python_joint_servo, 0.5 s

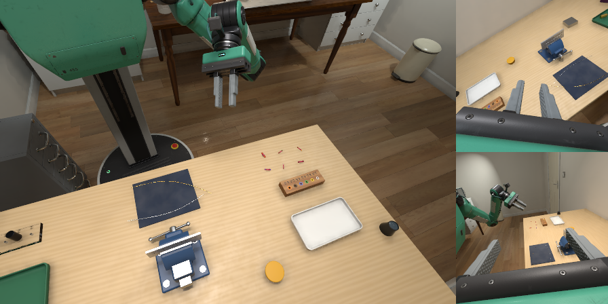R joints 16 41 27 122 -58 86 -35, 436 -312 362, 23 97 -12, 97 -22 5, 110. L joints 21 41 -4 144 -128 87 -9, 495 228 252, 72 -40 -56, -66 -64 -39, 26. Torso joints 658. Camera 864 7 632, -50 32 -80, 49 87 5
right.servo_j([0.282, 0.710, 0.465, 2.122, -1.004, 1.497, -0.609])
right.gripper.move(0.110)
left.servo_j([0.368, 0.722, -0.066, 2.509, -2.235, 1.516, -0.159])
left.gripper.move(0.026)
torso.move(0.658)

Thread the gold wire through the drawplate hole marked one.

right.servo_j([0.280, 0.709, 0.467, 2.123, -1.004, 1.497, -0.609])
left.servo_j([0.658, 0.634, -0.549, 2.434, -2.319, 1.771, -0.157])
